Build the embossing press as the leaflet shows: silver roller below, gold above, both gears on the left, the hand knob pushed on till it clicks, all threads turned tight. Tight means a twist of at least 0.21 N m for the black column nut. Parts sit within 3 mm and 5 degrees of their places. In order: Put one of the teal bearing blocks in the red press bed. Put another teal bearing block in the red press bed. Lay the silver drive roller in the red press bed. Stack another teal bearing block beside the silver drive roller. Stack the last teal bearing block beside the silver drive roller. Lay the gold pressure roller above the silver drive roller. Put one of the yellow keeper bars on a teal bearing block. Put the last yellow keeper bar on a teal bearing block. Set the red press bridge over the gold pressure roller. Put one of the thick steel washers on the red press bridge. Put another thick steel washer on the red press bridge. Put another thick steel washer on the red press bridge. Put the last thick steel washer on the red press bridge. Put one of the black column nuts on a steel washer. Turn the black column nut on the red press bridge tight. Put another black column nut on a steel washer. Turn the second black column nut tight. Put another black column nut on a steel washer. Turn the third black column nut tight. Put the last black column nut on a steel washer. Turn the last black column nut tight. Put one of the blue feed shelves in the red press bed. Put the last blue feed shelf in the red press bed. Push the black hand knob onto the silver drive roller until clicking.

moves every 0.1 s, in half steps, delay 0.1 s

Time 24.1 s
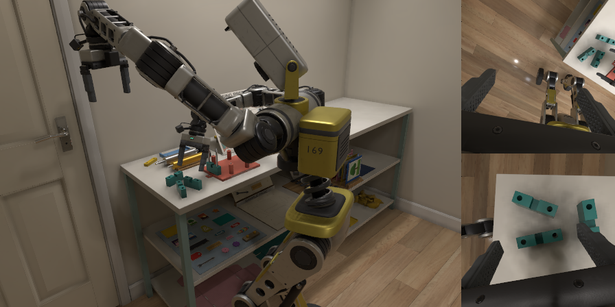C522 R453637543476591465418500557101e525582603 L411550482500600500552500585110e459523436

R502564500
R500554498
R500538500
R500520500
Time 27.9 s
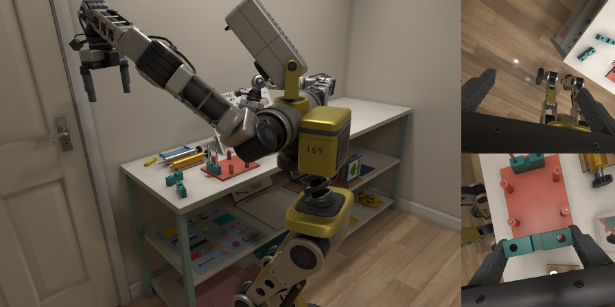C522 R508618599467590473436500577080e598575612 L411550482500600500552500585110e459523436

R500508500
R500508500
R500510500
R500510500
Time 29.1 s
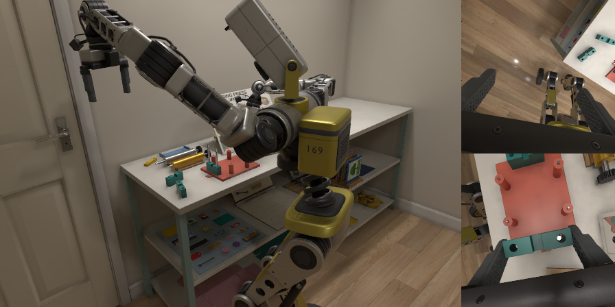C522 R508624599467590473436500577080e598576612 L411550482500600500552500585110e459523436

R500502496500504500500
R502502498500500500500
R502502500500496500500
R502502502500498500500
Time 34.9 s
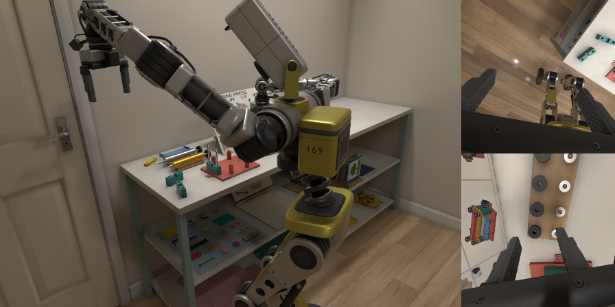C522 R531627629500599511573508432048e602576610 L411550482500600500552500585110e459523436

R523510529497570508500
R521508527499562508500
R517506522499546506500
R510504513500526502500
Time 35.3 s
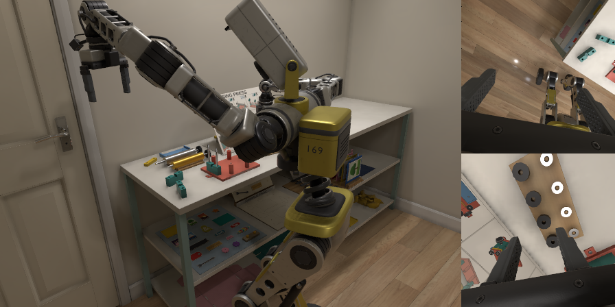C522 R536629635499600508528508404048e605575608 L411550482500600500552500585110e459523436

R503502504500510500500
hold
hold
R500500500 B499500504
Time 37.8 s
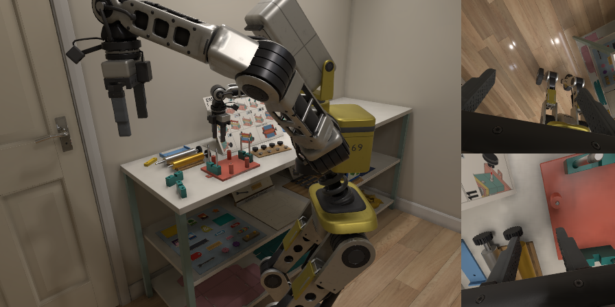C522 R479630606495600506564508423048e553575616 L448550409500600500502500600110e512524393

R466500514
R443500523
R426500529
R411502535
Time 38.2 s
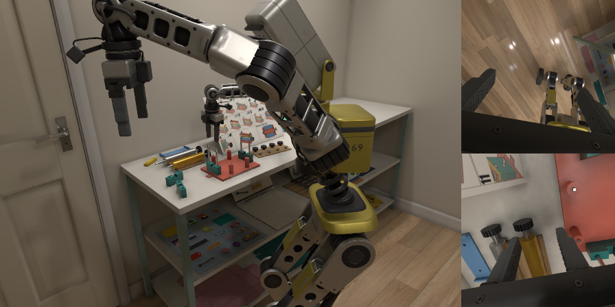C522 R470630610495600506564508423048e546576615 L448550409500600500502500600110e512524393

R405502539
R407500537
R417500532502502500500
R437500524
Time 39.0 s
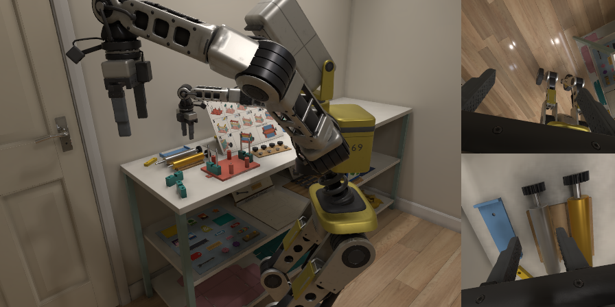C522 R442630620495600506563508423048e516582605 L448550409500600500502500600110e512524393

hold
R489516491
R476534481500498502500
R465552470
R462562465
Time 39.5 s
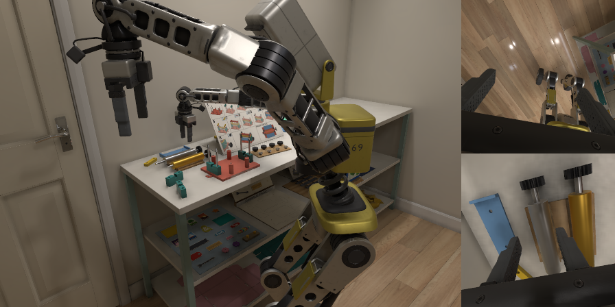C522 R440633619495600506563508423048e514583604 L448550409500600500502500600110e512524393

R469564474
R481560490
R492550499
R498536502
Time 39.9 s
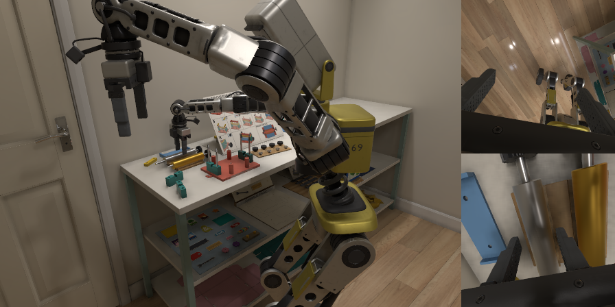C522 R433646613495600506564508424048e507588598 L448550409500600500502500600110e512524393

R498518500
hold
R500500500
R502500500502500500475
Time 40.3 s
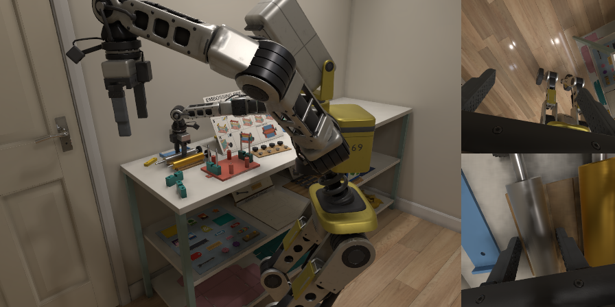C522 R433652613494600506564509424048e506590597 L448550409500600500502500600110e512524393

hold
R500500502
hold
hold
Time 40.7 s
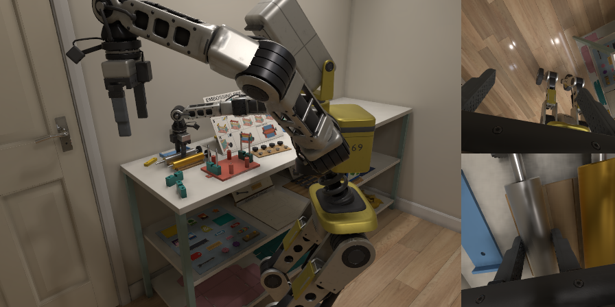C522 R433652613494600507564509424036e507590597 L448550409500600500502500600110e512524393

hold
hold
hold
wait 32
R500478500
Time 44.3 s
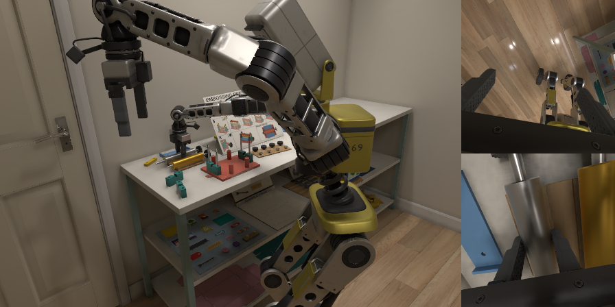C522 R433652613494600507564509424036e507590597 L448550409500600500502500600110e512524393

R500454500
R498422500500498502500
R502402498498492502500
R509410495498470500500
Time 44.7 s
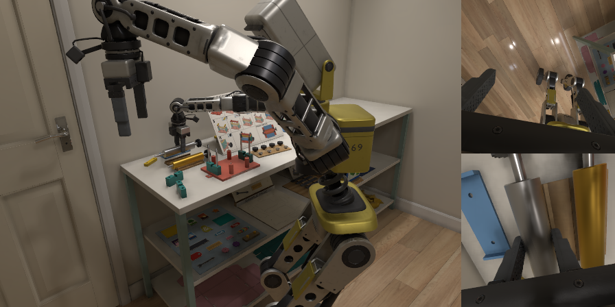C522 R433641613494600507565509425036e507587599 L448550409500600500502500600110e512524393

R517432490500448498500
R528454487500440498500e529476524
R536464484498438500500
R538472485498438500500
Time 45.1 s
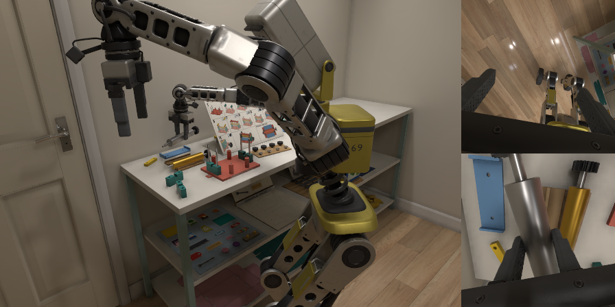C522 R437628611493600504589508455036e512581603 L448550409500600500502500600110e512524393

R538476485500438498500
R536478484500438498500
R534478484500438498500
R534480486500438498500
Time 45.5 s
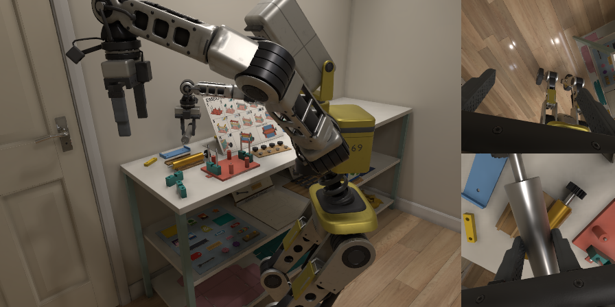C522 R446623608493600500600507501036e520579608 L448550409500600500502500600110e512524393

R536480486500440498500
R536482486500440498500
R534482486500438498500
R534484486500438498500
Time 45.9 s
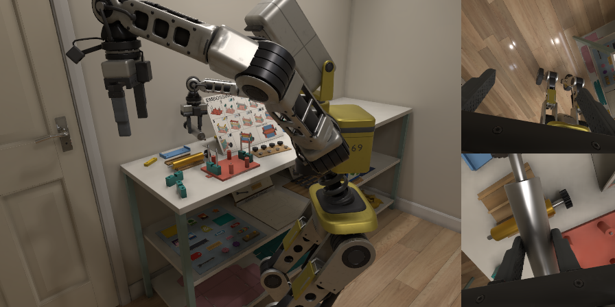C522 R454619605495600498588506547036e527578611 L448550409500600500502500600110e512524393

R536486486502438498500
R538488487502438498500
R536488486502438500500
R536490486502438500500
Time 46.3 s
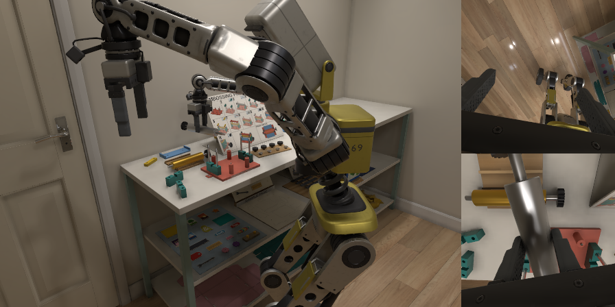C522 R461617602497600497556504583036e532577612 L448550409500600500502500600110e512524393

R538490485502438498500
R540492485502438498500
R540494485502438498500
R540496485502440500500
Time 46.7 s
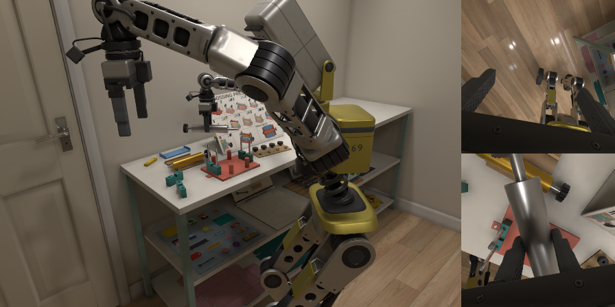C522 R470616599499600498511502599036e539576614 L448550409500600500502500600110e512524393

R542496483500440500500
R547496482502438500500
R549496482502440500500
R544496483502452500500
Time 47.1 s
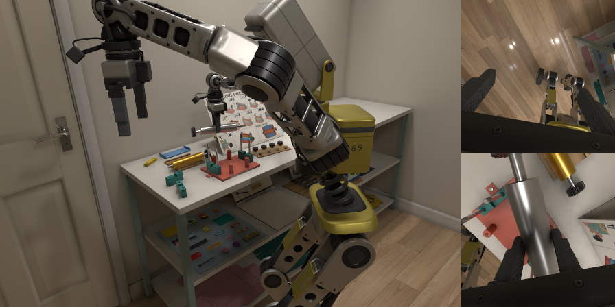C522 R480616595499600499464500593036e547575615 L448550409500600500502500600110e512524393

R536496486500466500500
R519496492500482500500
R506498497500494500500
R500498500
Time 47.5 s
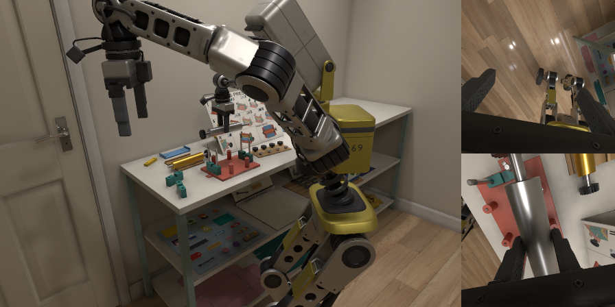C522 R486616593499600500445500583036e554574615 L448550409500600500502500600110e512524393

hold
B499500501
B490500509
B476500523
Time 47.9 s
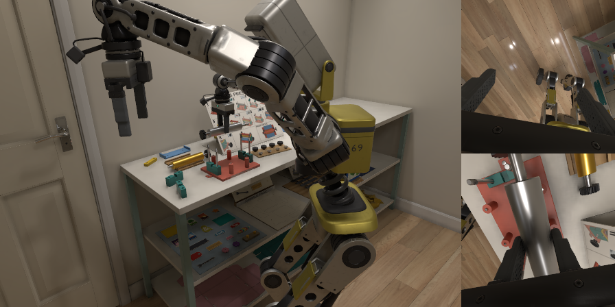C522 R486616593499600499444500583036e554574615 L448550409500600500502500600110e513524393

B465499534
R504492497 L508496497 B465499535
B476499524
hold
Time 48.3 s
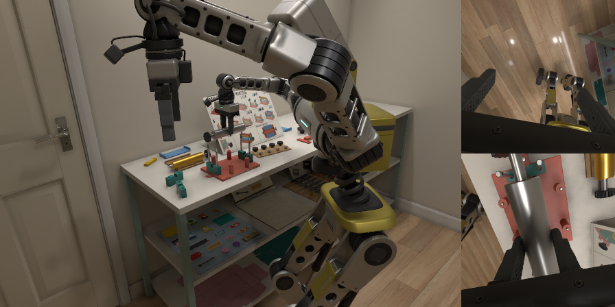C522 R491615584499600500437500577036e555574614 L471549398500600500492500600110e534524389

R496500503 L492504501
hold
hold
hold
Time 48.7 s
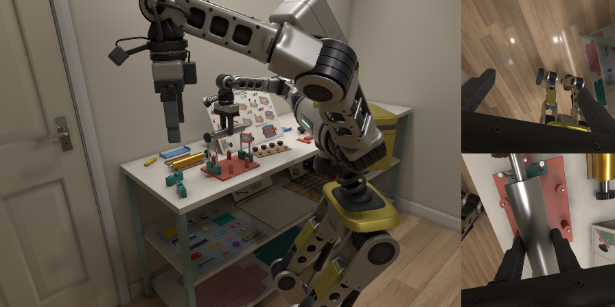C522 R490616585499600499436500577036e555574614 L471550398500600500492500600110e537524388

hold
R500514500
R500534498
R500548498
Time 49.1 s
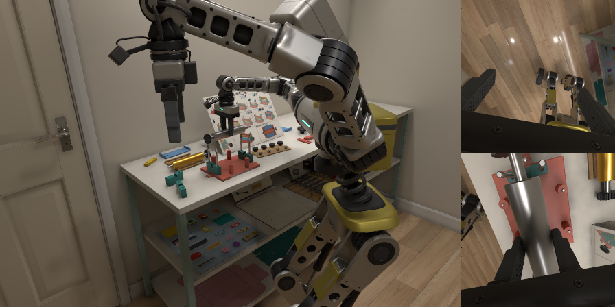C522 R490618585499600499436500577036e556574614 L471550398500600500492500600110e537524388

R500554498
R502558498
R500556498500500498500
R500552498
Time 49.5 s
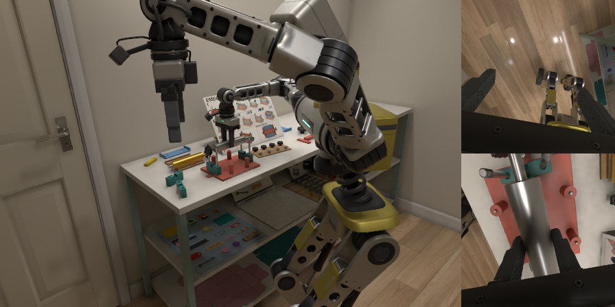C522 R490631584499600499436500577036e557574614 L472550398500600500492500600110e537524388

R500548498
R500534498
R500520498
R500514500
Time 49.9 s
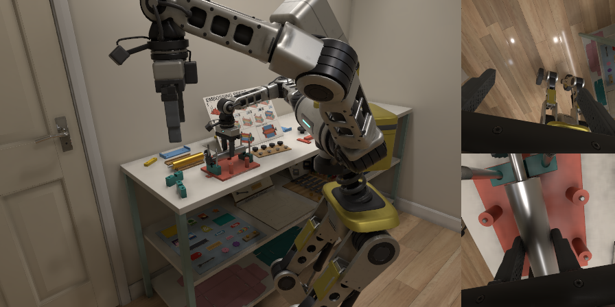C522 R490641584500600499436501577036e555575614 L472550398500600500492500600110e537524388

R500514500
R500506500
hold
hold
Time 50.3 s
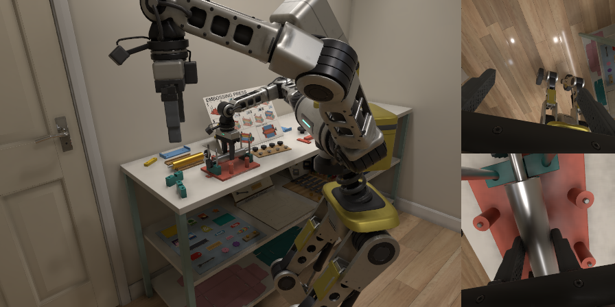C522 R490644584500600499436500577036e554576614 L472550398500600500492500600110e537524388

hold
R500506500
R500514500
R500518500
R500516498
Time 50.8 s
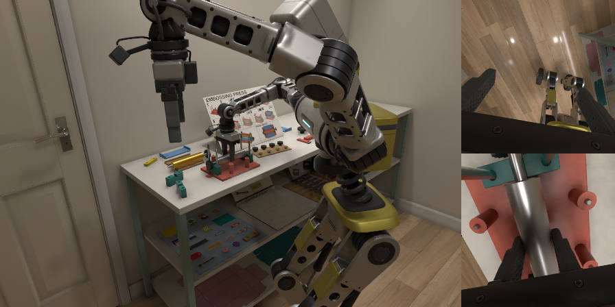C522 R490646584500600499436500577036e554576614 L472550398500600500492500600110e537524388

hold
hold
hold
R500502500500500500510
hold
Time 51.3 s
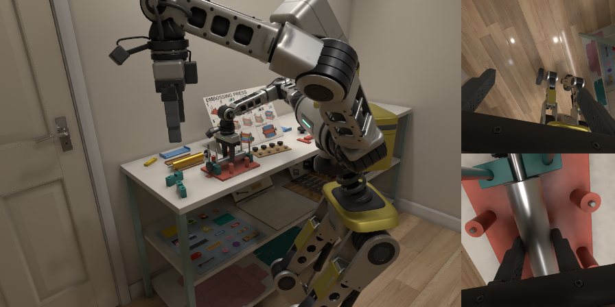C522 R490648584500600500436500577036e554576614 L472550398500600500492500600110e537524388

hold
hold
R502490500
R502468500
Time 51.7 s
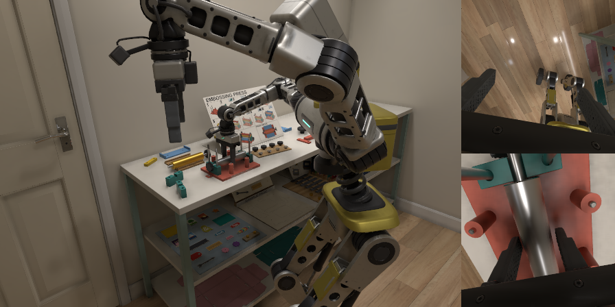C522 R490648584500600500436500577046e554576614 L472550398500600500492500600110e537524388

R500438500
R500410500
R495394493500502500500
R486390484500504500500
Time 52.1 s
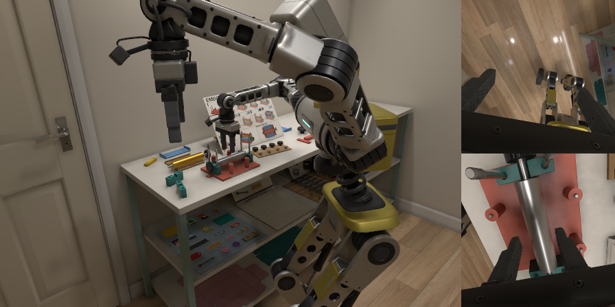C522 R490632584499600500437500577046e556574614 L472550398500600500492500600110e537524388

R464414461500506498500
R436458434500510498500
R416496415500512500540e379522467
R414520411500514500540e383516455
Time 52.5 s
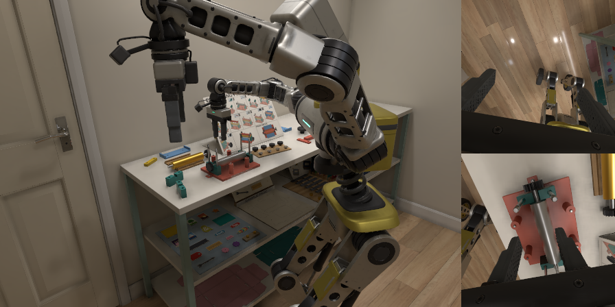C522 R480618573500600499441500581046e543577612 L472550398500600500492500600110e537524388

R416530411500516500540e392520446
R416538413502516500520
R416542413500514500500
R418542413500514502500
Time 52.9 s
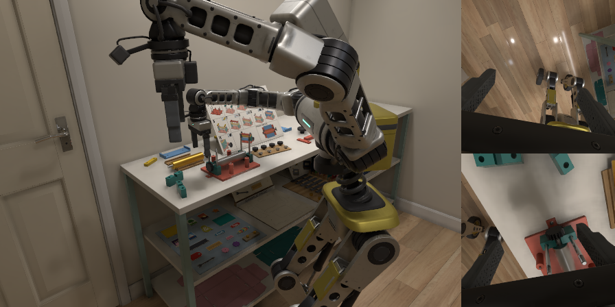C522 R462624553501600500451500587100e519582600 L472550398500600500492500600110e537524388

R420542416500514502500
R421540418500512502500
R434534431500510502500
R452526452502506502500
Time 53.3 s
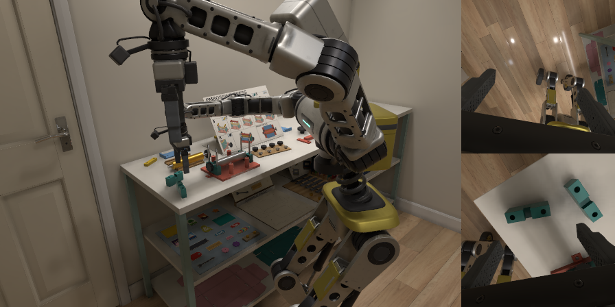C522 R446632537501600500459500591100e502586582 L472550398500600500492500600110e537524388

R471516472
R487506488500502502500
hold
hold
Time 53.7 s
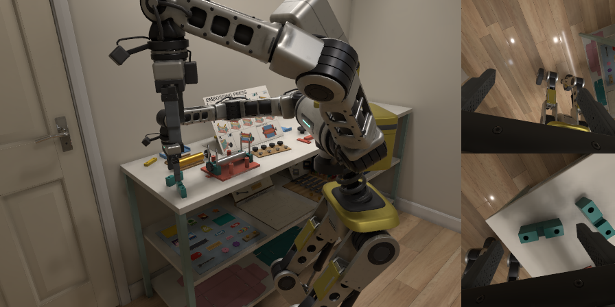C522 R440636530500600501462500592100e497587573 L472550398500600500492500600110e537524388

hold
R509514505
R517530508
R521542511
R519548508498498500500
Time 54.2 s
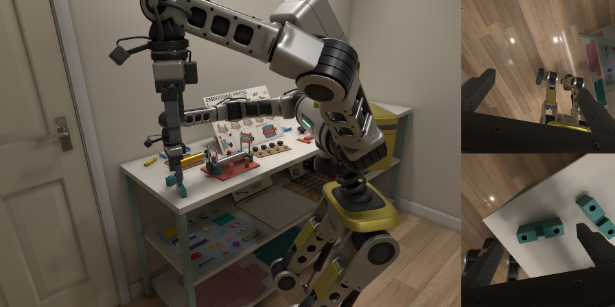C522 R441639530500600500462499592100e498589575 L472550398500600500492500600110e537524388

R511550505
R504548502
R500538500
R500528498
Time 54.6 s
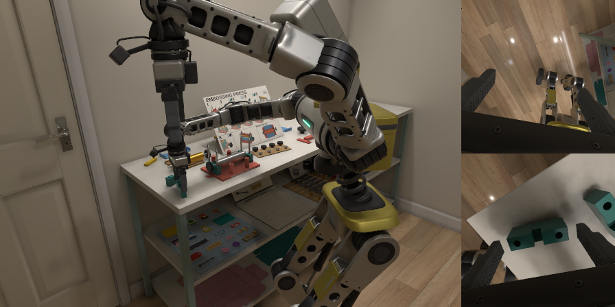C522 R444648532500600500461500592100e500593577 L472550398500600500492500600110e537524388

R500514500
hold
R500500500
R500500500500500500467
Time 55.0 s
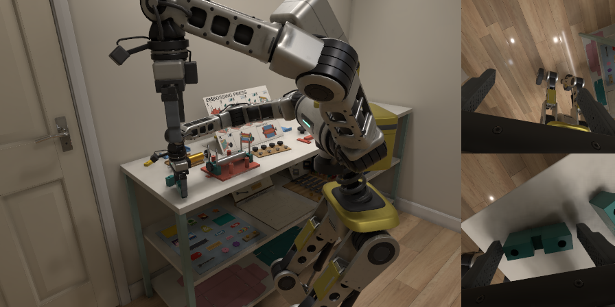C522 R444653532500600500461500592100e501595577 L472550398500600500492500600110e537524388

hold
hold
hold
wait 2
R502478500
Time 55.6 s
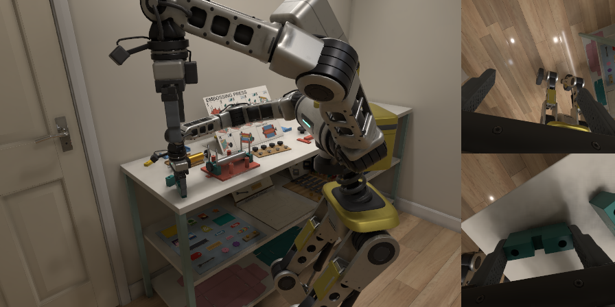C522 R444653532500600500461500592080e501595577 L472550398500600500492500600110e537524388

R505454505500498500500
R517432522500494500500
R535418545500488500500
R550416565500484500500
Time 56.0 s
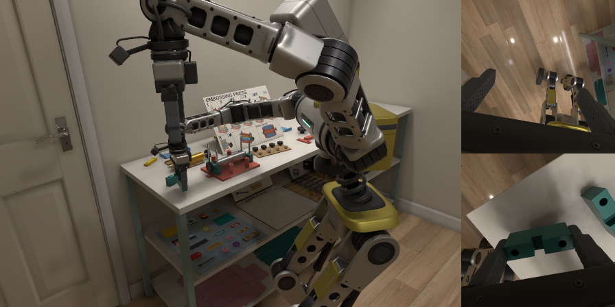C522 R446644534500600500459500591080e502591580 L472550397500600500492500600110e537524388

R563424576500480498500
R567428581500480498500
R566430583500480498500
R568442585500480498500
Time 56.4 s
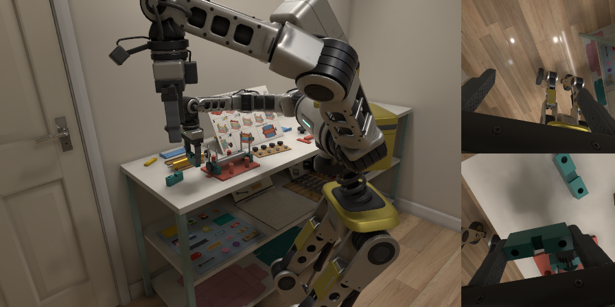C522 R458627550499600500447500585080e513584595 L472550398500600500492500600110e537524388

R566460583500484498500
R552478567500488500500
R537492547
R519498523500496498500
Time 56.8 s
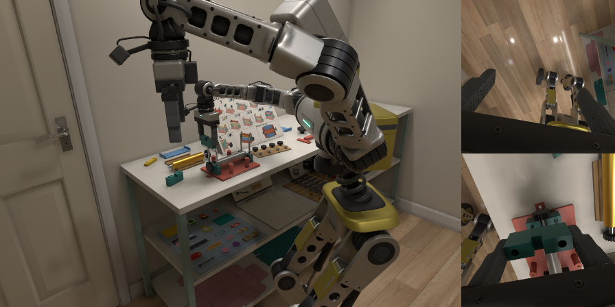C522 R472618567499600500437500578080e530579607 L472550398500600500492500600110e537524388

hold
hold
hold
R500500502
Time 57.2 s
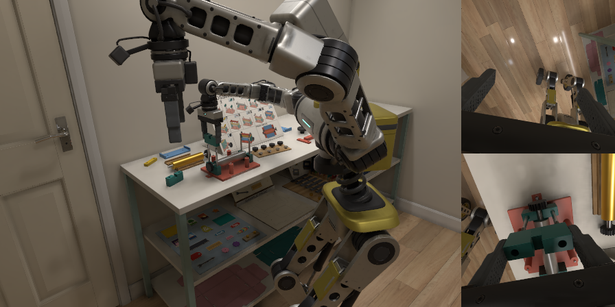C522 R474617570500600500436500577080e533579608 L472550398500600500492500600110e537524388

R498504502
R498508504500502500500
R498508502
R498508502
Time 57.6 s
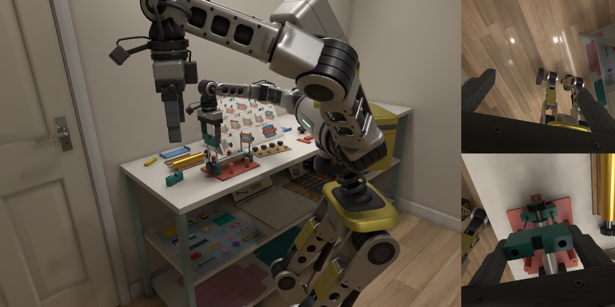C522 R474619570500600500436500577080e533579608 L472550398500600500492500600110e537524388

R500510500
R500510500
R500510500
R500510500
